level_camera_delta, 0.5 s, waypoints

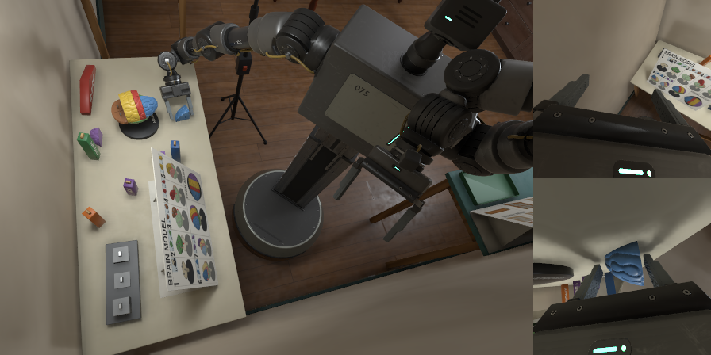R -114 1134 740, 30 63 -71, 92 0 39, 73. L 302 524 168, -37 71 -61, -60 32 73, 110. Base. Camera 1955, 19 90 39, 98 -21 0

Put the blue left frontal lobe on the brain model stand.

R501500500500500499491 L500500500 B500500500
